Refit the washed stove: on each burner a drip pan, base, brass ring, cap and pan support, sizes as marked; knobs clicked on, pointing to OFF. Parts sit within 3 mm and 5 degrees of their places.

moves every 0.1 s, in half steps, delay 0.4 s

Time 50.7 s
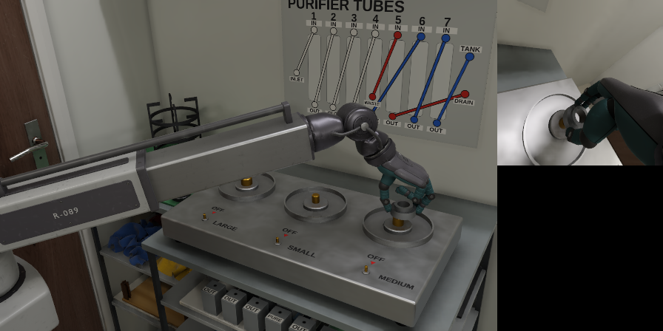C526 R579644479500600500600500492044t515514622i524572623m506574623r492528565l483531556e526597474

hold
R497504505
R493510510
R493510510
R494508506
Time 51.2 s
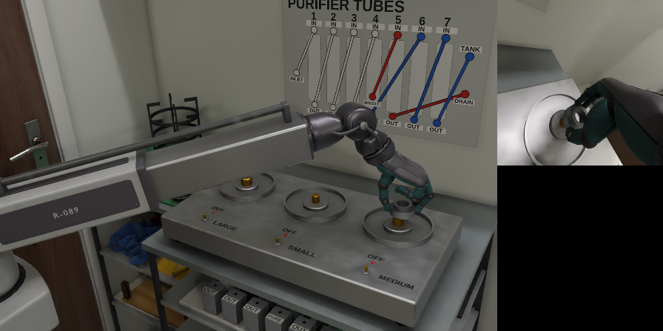C526 R578644479500600500600500492044t515514622i524572623m506574623r492528565l483531556e526597474

R497510505
R498514504
R499518502
R500518500
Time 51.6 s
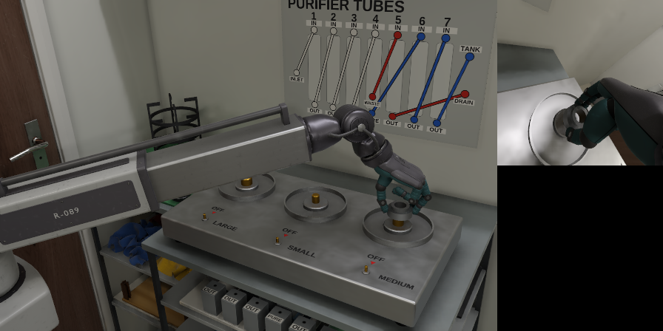C526 R577646481500600500600500492044t515514622i524572623m506574623r492528565l483531556e524599475

R500518500
R499516502
R501508503
R501502503
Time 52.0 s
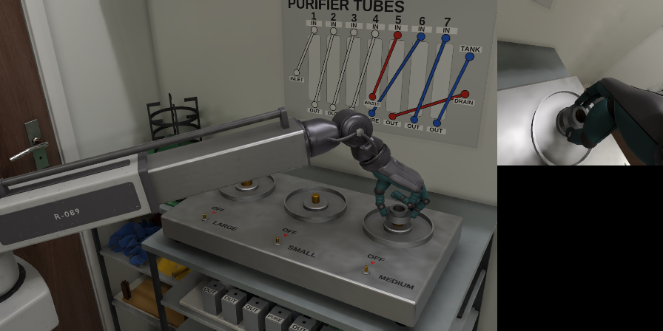C526 R577649481500600500600500492044t515514622i524572623m506574623r492528565l483531556e524602476

hold
hold
R499500502t500511498i499494499m500494499
Rt500501500i500501500m500501500r500501500
